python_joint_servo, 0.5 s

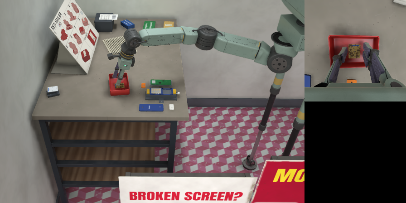R joints 28 99 -91 40 -92 79 11, 989 -119 51, 31 -9 -95, 0 -100 9, 44. Torso joints 570. Base. Camera 1027 1230 1034, -12 -76 -64, -99 14 1
arm.servo_j([0.490, 1.726, -1.596, 0.691, -1.601, 1.387, 0.193])
arm.gripper.move(0.044)
torso.move(0.570)
base.move(0.000, 0.000, 0.000)

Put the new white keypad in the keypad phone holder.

arm.servo_j([0.582, 1.773, -1.583, 0.872, -1.585, 1.439, 0.340])
arm.gripper.move(0.062)
